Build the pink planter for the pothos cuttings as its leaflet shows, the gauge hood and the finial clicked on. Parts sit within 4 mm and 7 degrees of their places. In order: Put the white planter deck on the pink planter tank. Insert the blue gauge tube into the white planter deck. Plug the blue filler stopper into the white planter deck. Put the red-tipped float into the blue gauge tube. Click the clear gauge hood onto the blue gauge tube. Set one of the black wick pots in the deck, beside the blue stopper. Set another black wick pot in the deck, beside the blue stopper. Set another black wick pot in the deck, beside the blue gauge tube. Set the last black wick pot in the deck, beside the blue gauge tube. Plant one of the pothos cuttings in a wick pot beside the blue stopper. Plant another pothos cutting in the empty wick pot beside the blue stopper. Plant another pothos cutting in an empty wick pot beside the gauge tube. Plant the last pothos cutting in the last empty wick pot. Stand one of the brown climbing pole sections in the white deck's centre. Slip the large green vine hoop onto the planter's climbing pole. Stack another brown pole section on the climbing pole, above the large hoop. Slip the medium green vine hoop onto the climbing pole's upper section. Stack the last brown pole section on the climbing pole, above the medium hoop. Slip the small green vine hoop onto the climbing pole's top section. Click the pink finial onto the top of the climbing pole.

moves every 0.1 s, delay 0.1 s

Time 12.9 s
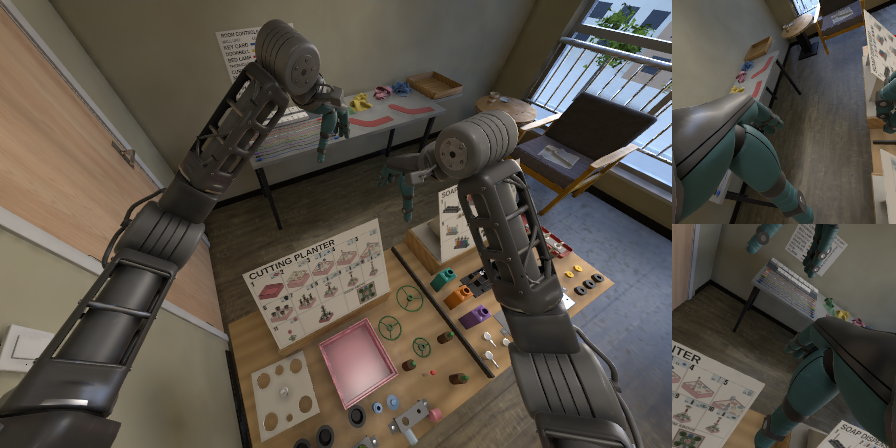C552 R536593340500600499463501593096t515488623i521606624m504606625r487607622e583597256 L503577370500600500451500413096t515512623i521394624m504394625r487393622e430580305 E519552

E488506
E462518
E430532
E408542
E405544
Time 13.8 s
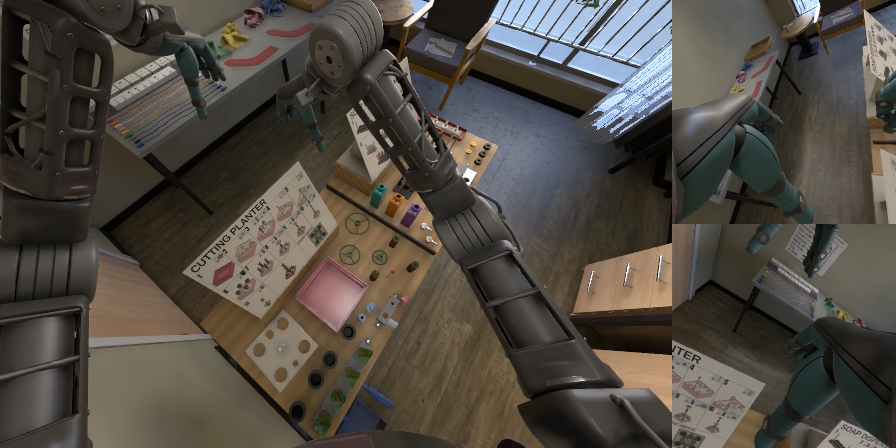C565 R480589345501600499426501567096t515488623i521606624m504606625r487607622e559592290 L437573357500600500494500400096t515512623i521394624m504394625r487393622e400576267 E492565

hold
hold
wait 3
Ri501500500r500495501
Rm501500500r500472499
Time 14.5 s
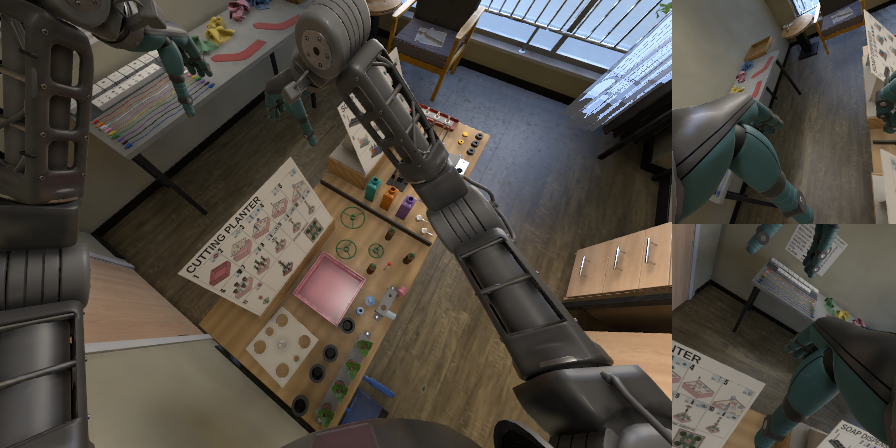C566 R475588345501600499423501564096t515488623i521606624m504606625r487607622e556592293 L432572355500600500499500400096t515512623i521394624m504394625r487393622e399575263 E490566

Ri502500500m502500500r501440477
Rr502443452
Rr506470453
Rr502494470
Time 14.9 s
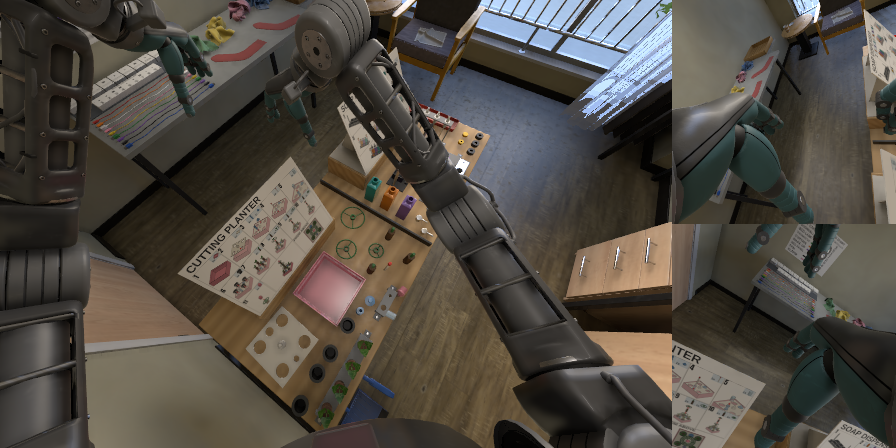C566 R475588345501600499423501564096t515488623i523605624m506606625r490540579e556592293 L432572355500600500499500400096t515512623i521394624m504394625r487393622e399575263 E490566

hold
Rr500500495
R500498499t500509501i500488501m500491500
R499492497500499500500t500512501i500485501m500488500e505491503
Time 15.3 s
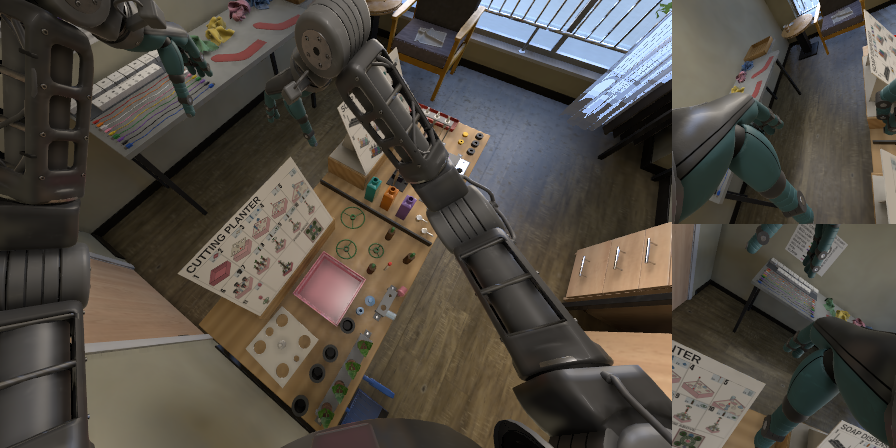C566 R475588345501600499423501564096t515488623i523605624m506606625r490541567e556592293 L432572355500600500499500400096t515512623i521394624m504394625r487393622e399575263 E490566

R498493492t500514501i501487500m500488500e512487505
R497505484500498500500t500512500i501489500m500488500e518494503
R495521474500497500500t500512500i500489500m500488500e519507499
R494532467500497500500t500510500i500495500m500488500e517520494
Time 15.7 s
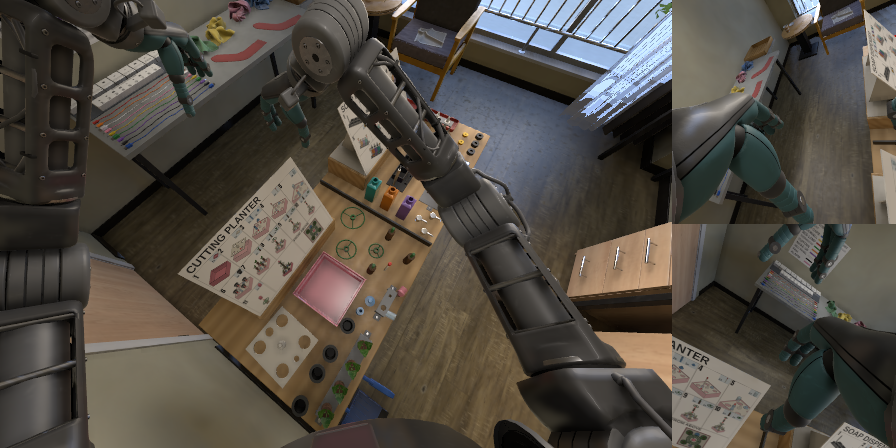C566 R474591339501600500421501561063t515507624i524584625m506587625r490541567e563591295 L432573356500600500499500400096t515512623i521394624m504394625r487393622e399576264 E490566

R493537464500496500500t500504500i500496500m500495500e512526491
R492539462499495500500t500499500i500499500m501500500
R492540462499495500500t500505500i500495500m500498500r500500499
R492540463500495500500t500501500i500499500m500498500
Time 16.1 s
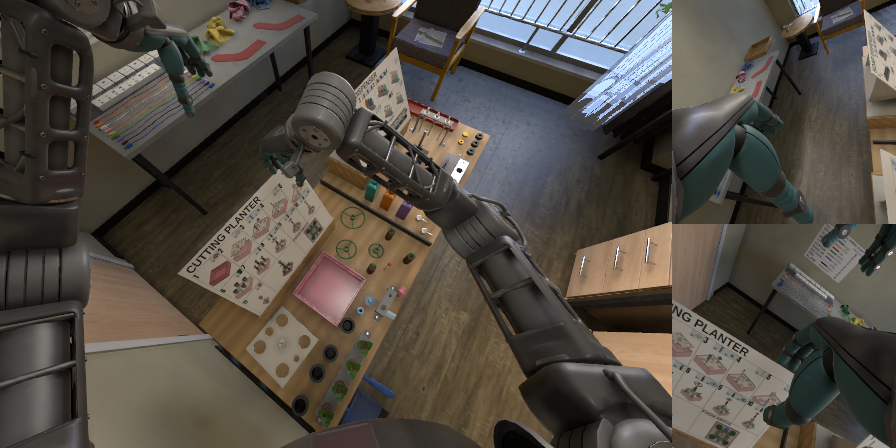C566 R471605324501600500418501557055t515511624i524581625m506582625r490541567e567599290 L432572355500600500499500400096t515512623i521394624m504394625r487393622e399575263 E490566

R493540463500495500500t500507500i500497500m500496500
R493540463500495500500t499500500i500501500m500499500
R493540463499495500500t500499500
R492540463499494500500t500498500m500501500
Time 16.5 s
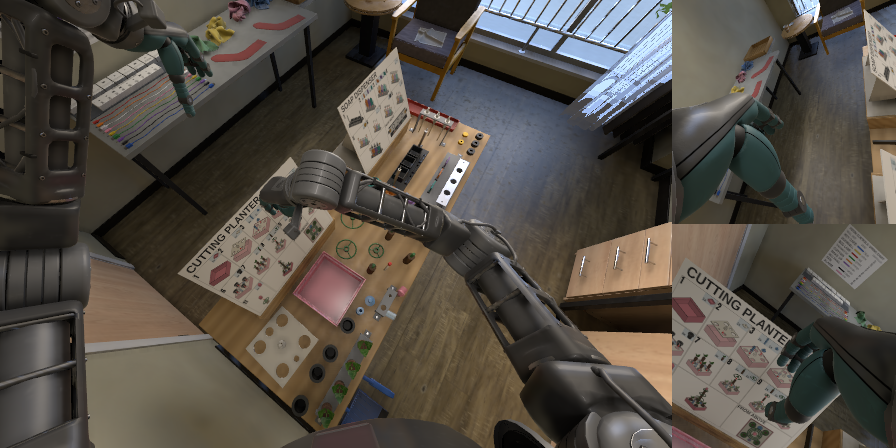C566 R467625305501600500413501549049t515515625i524579625m506579625r490541566e571613282 L432572355500600500499500400096t515512623i521394624m504394625r487393622e399575263 E490566

R492540463500494500500
R492539463500494500500
R493539463500494500500
R493540463500494500500
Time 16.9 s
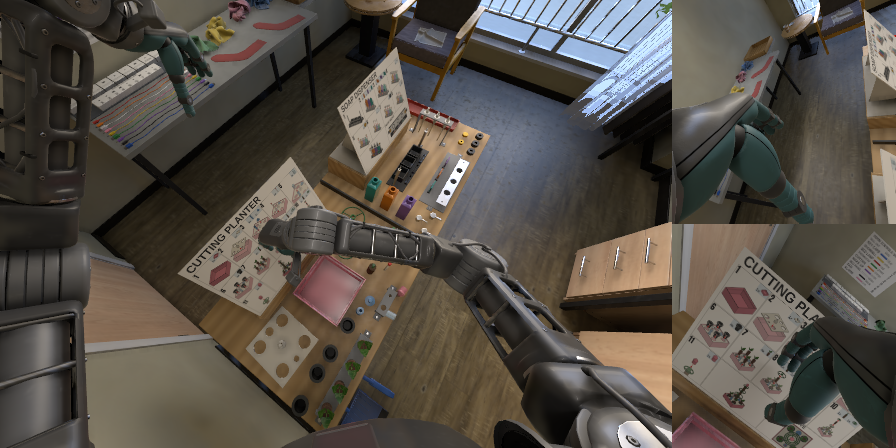C566 R464642289501600500409501541050t515514625i524579625m506580625r490541566e572622275 L432572355500600500499500400096t515512623i521394624m504394625r487393622e399575263 E490566

R493541463500494500500
R492540463500494500500e501515485
R492539463500495500500e500514485
R493539463500495500500
